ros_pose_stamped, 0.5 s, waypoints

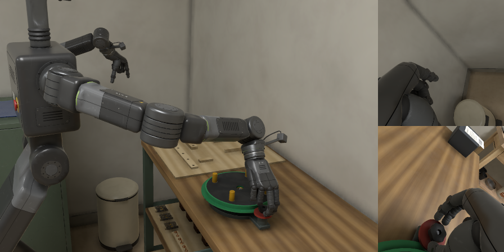R 468 -572 68, -1 0 -100, -19 -98 0, 34, tips 14 23 124, 24 71 125, 6 72 125, -10 40 63, -21 39 58. L 399 435 221, 0 0 -100, -84 -54 0, 72, tips 15 12 123, 16 -106 124, 6 -44 74, -10 -40 66, -21 -39 59. Base. Camera -197 -1320 668, 45 82 -35, 88 -48 3
right_pose: {position: {x: 0.4683, y: -0.5719, z: 0.0677}, orientation: {x: 0.995, y: -0.096, z: -0.003, w: 0.002}}
right_gripper: {position: 0.0337}
right_thumb: {thumb_x: 0.0145, thumb_y: 0.0229, thumb_z: 0.1237}
right_index: {index_x: 0.0237, index_y: 0.0712, index_z: 0.1251}
right_middle: {middle_x: 0.0061, middle_y: 0.0719, middle_z: 0.1249}
right_ring: {ring_x: -0.0098, ring_y: 0.0400, ring_z: 0.0626}
right_little: {little_x: -0.0211, little_y: 0.0393, little_z: 0.0579}
left_pose: {position: {x: 0.3987, y: 0.4353, z: 0.2215}, orientation: {x: 0.876, y: -0.482, z: 0.000, w: 0.000}}
left_gripper: {position: 0.0722}
left_thumb: {thumb_x: 0.0151, thumb_y: 0.0124, thumb_z: 0.1229}
left_index: {index_x: 0.0156, index_y: -0.1058, index_z: 0.1237}
left_middle: {middle_x: 0.0062, middle_y: -0.0437, middle_z: 0.0743}
left_ring: {ring_x: -0.0098, ring_y: -0.0402, ring_z: 0.0663}
left_little: {little_x: -0.0212, little_y: -0.0394, little_z: 0.0593}
base: {forward: 0.0000, left: 0.0000, turn_left: 0.000}

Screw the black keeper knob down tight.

right_pose: {position: {x: 0.4674, y: -0.5712, z: 0.0681}, orientation: {x: 0.898, y: 0.441, z: 0.000, w: 0.001}}
right_gripper: {position: 0.0322}
right_thumb: {thumb_x: 0.0150, thumb_y: 0.0243, thumb_z: 0.1237}
right_index: {index_x: 0.0237, index_y: 0.0691, index_z: 0.1251}
right_middle: {middle_x: 0.0061, middle_y: 0.0698, middle_z: 0.1249}
right_ring: {ring_x: -0.0098, ring_y: 0.0399, ring_z: 0.0659}
right_little: {little_x: -0.0212, little_y: 0.0394, little_z: 0.0595}
left_pose: {position: {x: 0.3977, y: 0.4348, z: 0.2221}, orientation: {x: 0.876, y: -0.482, z: 0.000, w: 0.000}}
left_thumb: {thumb_x: 0.0150, thumb_y: 0.0126, thumb_z: 0.1235}
left_index: {index_x: 0.0148, index_y: -0.1064, index_z: 0.1232}
left_middle: {middle_x: 0.0062, middle_y: -0.0437, middle_z: 0.0744}
left_ring: {ring_x: -0.0099, ring_y: -0.0403, ring_z: 0.0664}
left_little: {little_x: -0.0209, little_y: -0.0394, little_z: 0.0593}
base: {forward: 0.0000, left: -0.0001, turn_left: 0.000}
